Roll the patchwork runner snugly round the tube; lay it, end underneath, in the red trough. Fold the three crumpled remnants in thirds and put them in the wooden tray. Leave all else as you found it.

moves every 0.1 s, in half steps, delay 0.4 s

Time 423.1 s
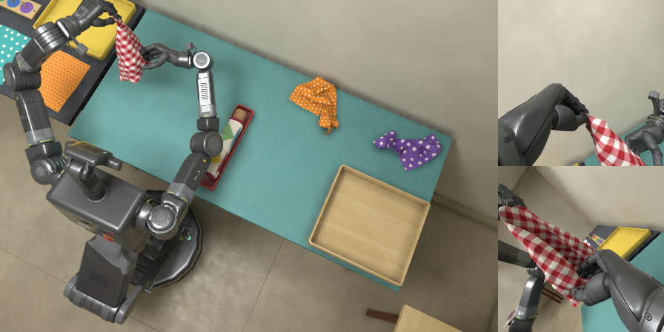C573 R402825447414507450450500587022t515528624i521565626m504565626r487566622l473567609e460852377 L393774458546580539456559432000t515459625i522449626m504453625r488453621l472451609e306808423

Rt500504500i500494500m500494500r500494500l500496500
Rt500504500i500494499m500494499r500494500l500496500
Rt500504500i500493499m500494500r500494500l500496500
Rt499504500m500495500r500494500l500496500
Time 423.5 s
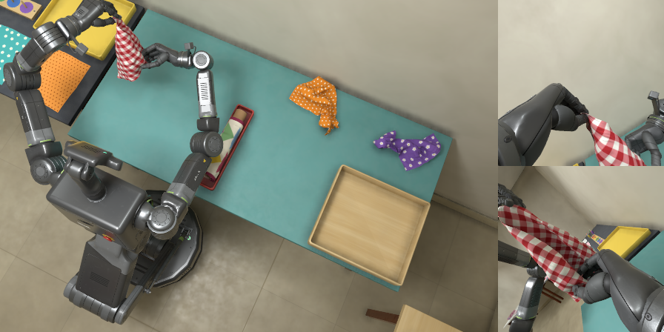C573 R402825447414507450450501587011t515533624i521558626m504559626r487559622l473562609e460852377 L393774458546580539456559432000t515459625i522449626m504453625r488453621l472451609e306808423

Rt500505500i499496499m500495500l500496500
Rt500506500l500496500
Rt500508500l500496500
Rt501508498i500495499m501497499l500496500
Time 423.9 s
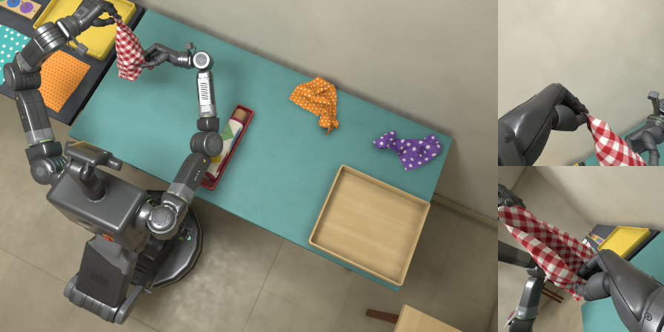C573 R402825447414507450450501587000t515537624i522551626m504551625r487551622l472557609e460852377 L393774458546580539456559432000t515459625i522449626m504453625r488453621l472451609e306808423

Rt501513495i499492497m501496498
Rt502518494i499489496m501495497
hold
hold
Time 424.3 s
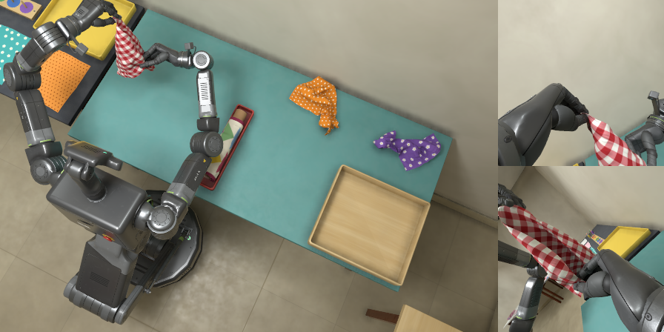C573 R402825447414507450450501587000t514538626i521551626m503548626r487547622l472552609e460852377 L393774458546580539456559432000t515459625i522449626m504453625r488453621l472451609e306808423

hold
hold
hold
hold
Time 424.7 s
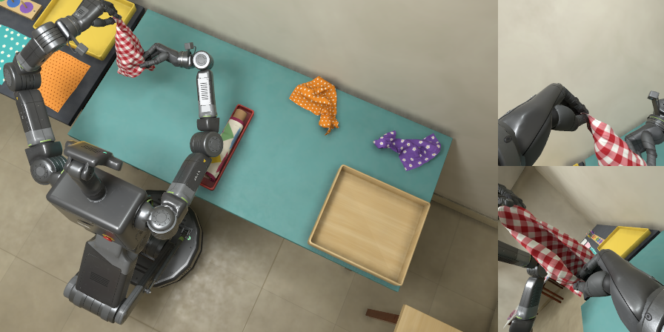C573 R402825447414507450450501587000t515538626i522550626m504548626r487547622l472549609e460852377 L393774458546580539456559432000t515459625i522449626m504453625r488453621l472451609e306808423

hold
hold
hold
R507496495505502496500 L501500498
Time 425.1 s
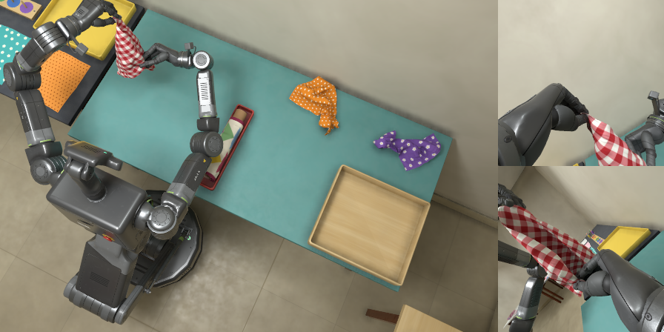C573 R402825447414507450450501587000t515538626i522550626m504548626r487547622l472549609e460852377 L393774458546580539456559432000t515459625i522449626m504453625r488453621l472451609e306808423

R514496494507506490500 L502504501
R523492494510510485500 L504510502499498502500
R529492493511514483500 L504512505
R532490492515514481500 L504514505
R532492492515514481500 L502514505499500502500
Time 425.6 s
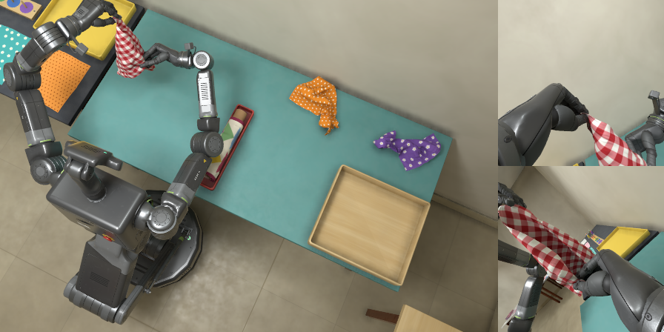C573 R403825447413509451451500587000t515538626i522550626m504548626r487547622l472549609e460852377 L393775458546580539456559432000t515459625i522449626m504453625r488453621l472451609e306808423

R531490494515514481500 L502516505
R529494493513516480500 L503514504499500502500
R529492493513516480500 L504514505501500503500
R532492492513516480500 L504514505
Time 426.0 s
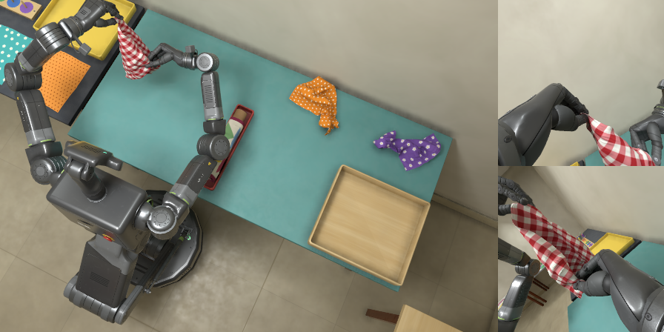C573 R408825447411523460458498591000t515538626i522550626m504548626r487547622l472549609e466850374 L394778459545580539456558431000t515459625i522449626m504453625r488453621l472451609e306810424

R532492492515514481500 L502514505499498502500
R530494491515514481500 L502514505499498502500
R529492493514514478500 L502514505
R529492493513516480500 L503514506499500502500
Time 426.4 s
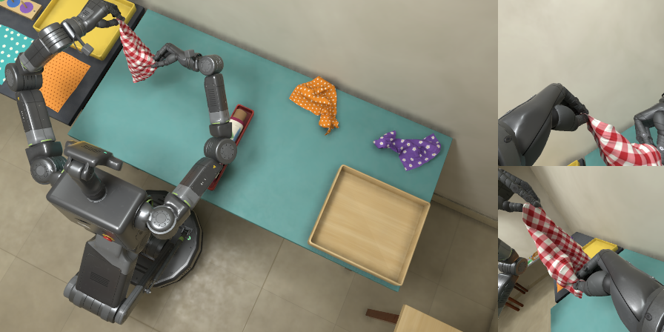C573 R414824446412539472468494595000t515538626i522550626m504548626r487547622l472549609e473848370 L394781461544581538455557431000t515459625i522449626m504453625r488453621l472451609e306811424

R529492493515516481500 L502516505
R529494493515514481500 L503516506498498504500e496504500
R528492495513514480500 L504516505
R527490496513514480500 L504516505
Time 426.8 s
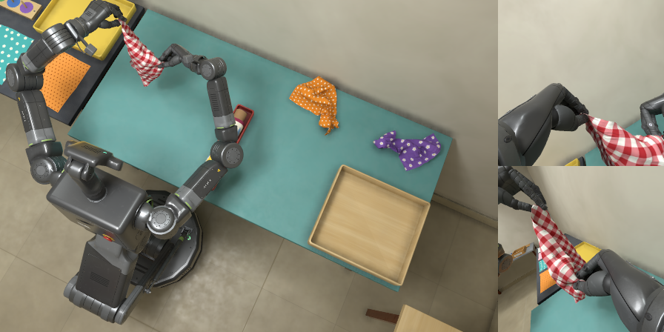C573 R420824446416553485476489597000t515538626i522550626m504548626r487547622l472549609e479846366 L394784463543582538455556431000t515459625i522449626m504453625r488453621l472451609e305813425

R525490495511516479500e521478477 L503518506499500502500
R525492495510516478500e520472479 L505520507498500504500
R524492497507518479500 L507520508497498505500
R523490499504518480500 L508524506497498505500
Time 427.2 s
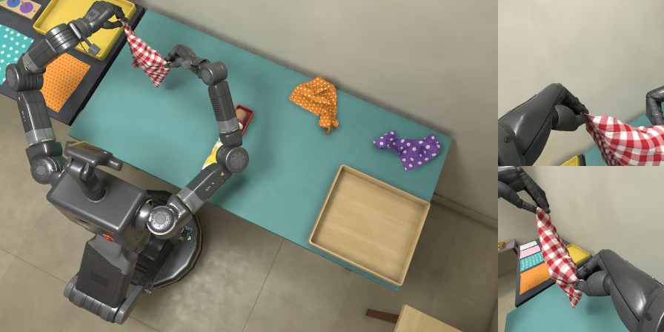C573 R426823446424564499484482597000t515538626i522550626m504548626r487547622l472549609e484843362 L395788464541583538455555430000t515459625i522449626m504453625r488453621l472451609e305814425

R525488500504518480500 L508524506497498505500
R524490502502518479500 L508524506497500505500
R522490501503518477500 L510524507497500505500
R521490502503520477500 L510524507497500505500
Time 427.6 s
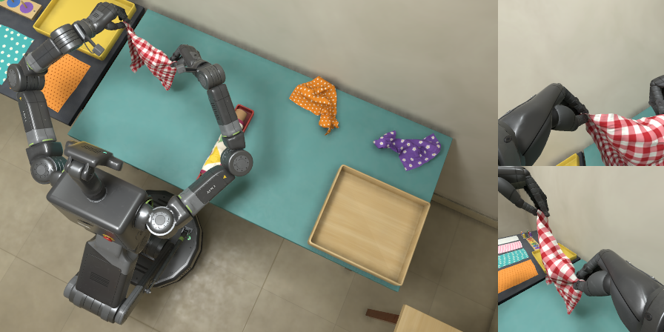C573 R431822446434574512493478597000t515538626i522550626m504548626r487547622l472549609e488838357 L396793466539584537454553428000t515459625i522449626m504453625r488453621l472451609e305816426

R521488502504520480500 L510526507497498505500
R520488501504518480500 L510526507497498505500
R522490501502518479500 L510526507495498504500
R521490502503518477500 L510524507495498504500
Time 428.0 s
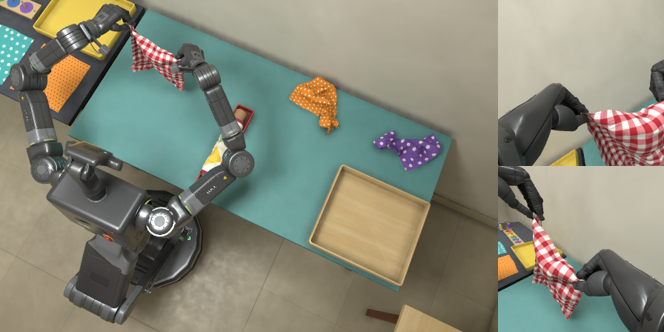C573 R437821447448583521501477597000t515538626i522550626m504548626r487547622l472549609e489833355 L397798468536586535453549427000t515459625i522449626m504453625r488453621l472451609e306817427

R521490502503518477500 L509524509497498505500
R520490501502518479500 L509526509497500505500
R521490502502518479500 L510526507497500505500
R521492502502520479500 L510526507497500505500
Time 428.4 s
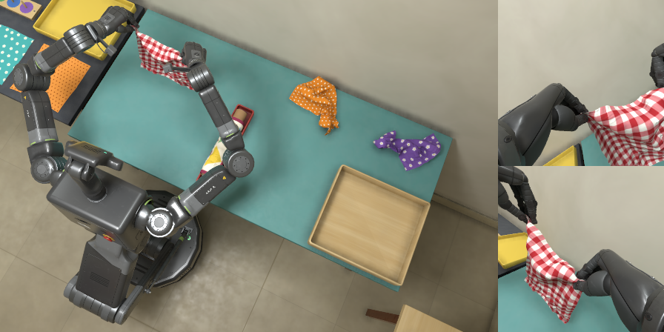C573 R442820449464589528511474596000t515538626i522550626m504548626r487547622l472549609e489828354 L399804470533589533452546425000t515459625i522449626m504453625r488453621l472451609e308819428

R519490503505518478500 L510524507497498505500
R519490503505518478500 L510526507495498504500e508502502
R519490503504516480500 L510524507
R517494502502516483500 L506520506498498504500
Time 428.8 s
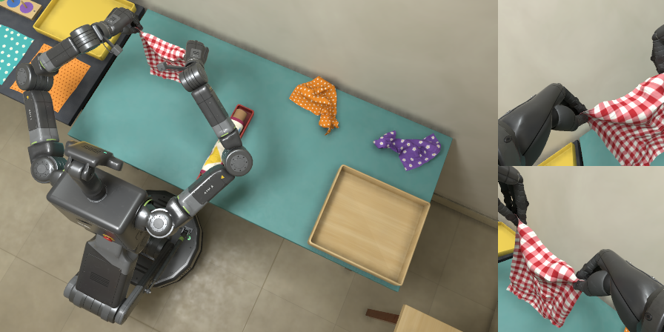C573 R447818450482592534518470594000t515538626i522550626m504548626r487547622l472549609e489823354 L401809472529590531451542424000t515459625i522449626m504453625r488453621l472451609e310820428

R513496500502512488500 L504514505
R509496500500508491500 L504508502498500504500
R505496498500504496500 L503504499
hold
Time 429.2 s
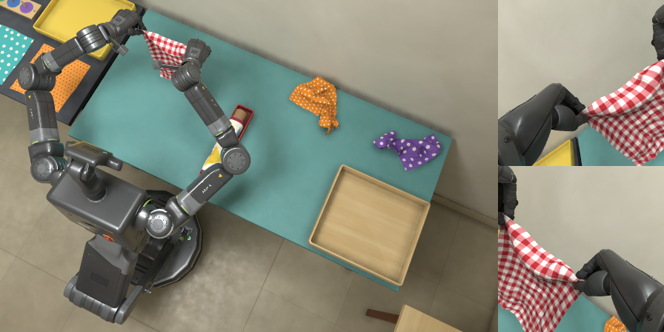C573 R451817451499593537524464590000t515538626i522550626m504548626r487547622l472549609e487819354 L403815474527592529450539423000t515459625i522449626m504453625r488453621l472451609e311821429

hold
hold
hold
hold
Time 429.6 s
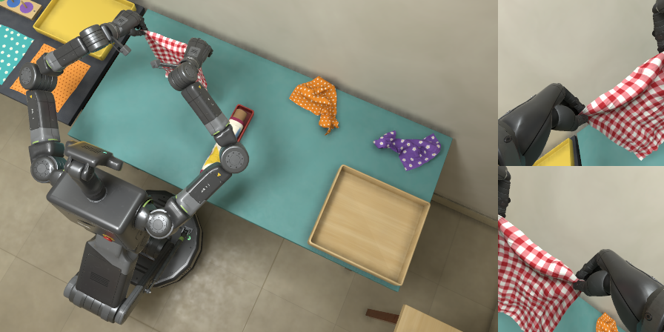C573 R453817452506592538527462589000t515538626i522550626m504548626r487547622l472549609e486817354 L403817475525593528450537422000t515459625i522449626m504453625r488453621l472451609e312822429

hold
hold
hold
hold
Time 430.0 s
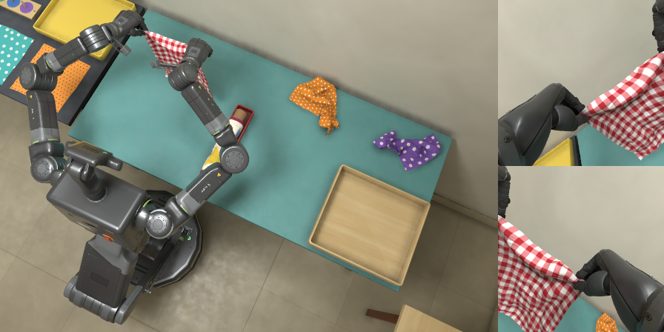C573 R453817452506592538527462589000t515538626i522550626m504548626r487547622l472549609e486817354 L403817475525593528450537422000t515459625i522449626m504453625r488453621l472451609e312822429

R498498499
hold
hold
hold
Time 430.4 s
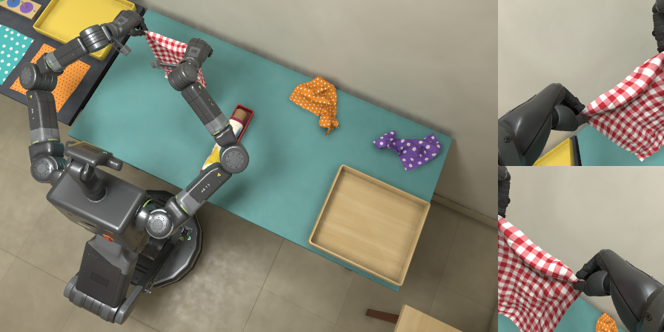C573 R453817452506592538527462589000t515538626i522550626m504548626r487547622l472549609e486817354 L403817475525593528450537422000t515459625i522449626m504453625r488453621l472451609e312822429

hold
hold
R502500496 L498500499
R503502495 L498502499
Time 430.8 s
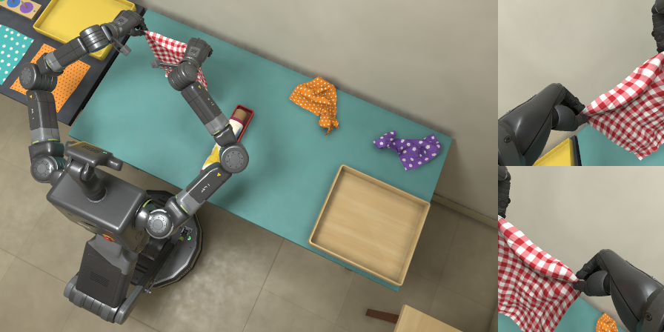C573 R453817452506592538527462589000t515538626i522550626m504548626r487547622l472549609e486817354 L403817475525593528450537422000t515459625i522449626m504453625r488453621l472451609e312822429

R505504496 L496504500
R505506496 L493506501
R506508494 L493508501
R506508494 L493508501
R507508495 L493506501
R507506495 L493506501
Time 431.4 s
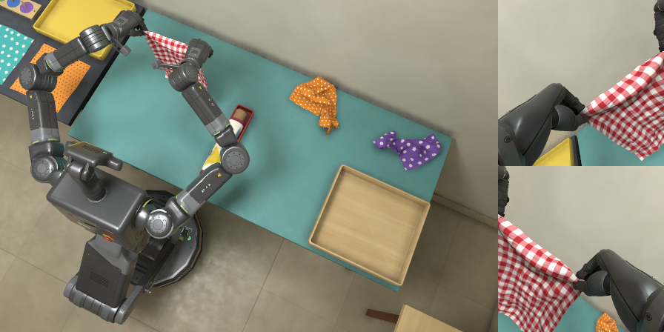C573 R454818451506592538527462589000t515538626i522550626m504548626r487547622l472549609e486818354 L403818475525593528450537422000t515459625i522449626m504453625r488453621l472451609e312822429

R505504496 L496504500
R503502495 L496502500
hold
hold
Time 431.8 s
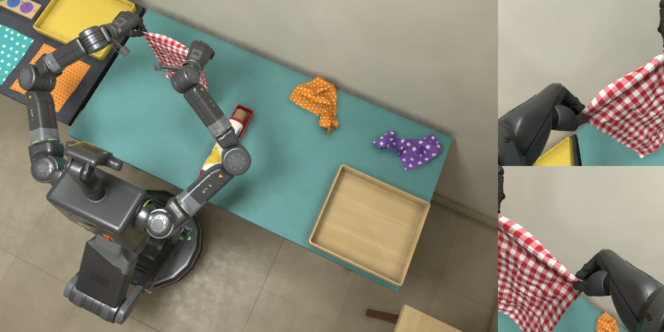C573 R455820451506592538527462589000t515538626i522550626m504548626r487547622l472549609e488819353 L402820476525593528450537422000t515459625i522449626m504453625r488453621l472451609e310824429

hold
hold
hold
hold
hold
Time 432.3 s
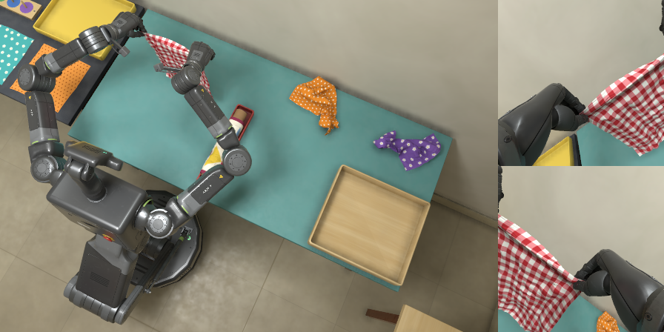C573 R455820451506592538527462589000t515538626i522551626m504548626r487547622l472549609e488820353 L401821476525593528450537422000t515459625i522449626m504453625r488453621l472451609e310824429

R508498511501500498500 L502498513503500499500
R513498527504500497500 L509498530504500497500
R520500547505500498500e486502517 L516498550506500497500
R524500561508502498500e480504525 L521498561507500495500
R528498567509502496500e474506531 L522498569509498496500
R527498569509500496500e469508536 L524498570509498496500
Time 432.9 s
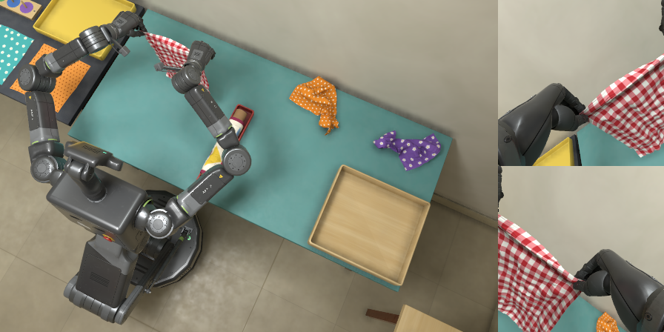C573 R456820452506592538526461588000t515538626i522551626m504548626r487547622l472549609e488820353 L402820477525592529450538423000t515459625i522449626m504453625r488453621l472451609e310824429

R526500566509500496500e471504530 L523500567509500496500
R528502563510500498500 L522502564510500494500
R526508557510500498500 L522508560510500494500
R525510554508500498500 L523510555509498496500
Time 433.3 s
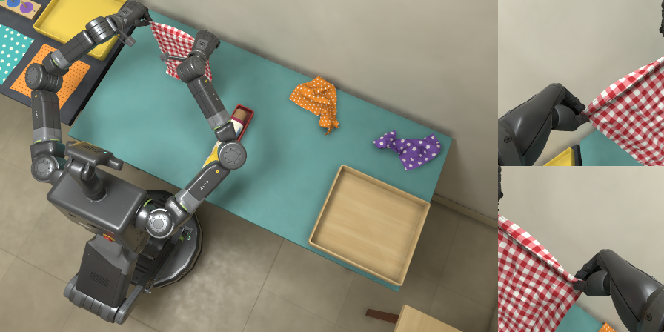C573 R460821465508590542526457586000t515538626i522551626m504548626r487547622l472549609e484821358 L406821490528590533451543424000t515459625i522449626m504453625r488453621l472451609e315826430

R523512546509502496500 L520514547507498495500
R520514538508502498500 L518514539507500495500
R515520524505500498500 L511520526
R508526511 L505524512
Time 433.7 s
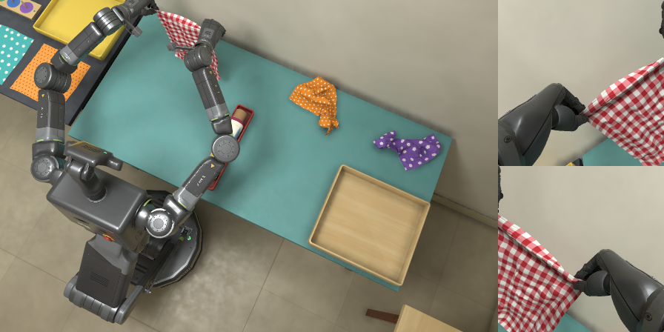C573 R465822477509588547525452584000t515538626i522550626m504548626r487547622l472549609e478822364 L411822503531587538452548427000t515459625i522449626m504453625r488453621l472451609e322827431

R499532493500500500500 L497532494500500500500e487514502
R493534478497500501500 L489534478498500504500
R487538466495500502500 L482540465495500504500
R482544457495500502500 L479544459
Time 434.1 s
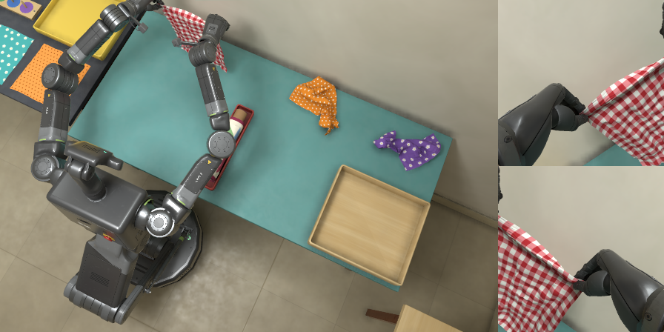C573 R468826485510586550525449582000t515538626i522550626m504548626r487547622l472549609e474824368 L414826510533585540453552428000t515459625i522449626m504453625r488453621l472451609e328829431

R480546453495500502500 L478546456495500502500
R481548451495500502500e532520474 L477548454494500503500
R481548451495500502500 L476546451495500504500
R480550448494500503500 L476548448495500504500
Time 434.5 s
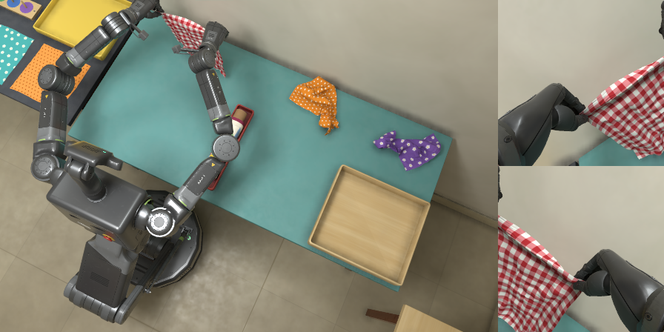C573 R466833481510587549525451583000t515538626i522550626m504548626r487547622l472549609e478828365 L412833506531587539453550427000t515459625i522449626m504453625r488453621l472451609e323832432

R478548447492500502500 L475546450494500503500
R477546449492500502500 L476548451493500505500e461516493
R477546449492500502500 L476546451493500505500
R479546450492500502500 L476546451493500505500
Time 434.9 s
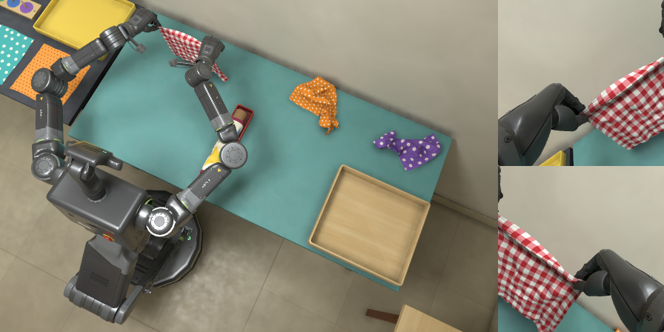C573 R462843472509588546525453585000t515538626i522550626m504548626r487547622l472549609e485833360 L408843497530588537452547426000t515459625i522449626m504453625r488453621l472451609e314838432

R478546447492500502500 L475546450493500505500
R480546448492500502500e515514481 L475546450493500505500
R477546449492500502500e512512482 L475546450493500505500
R479546450492500502500 L476546451493500505500
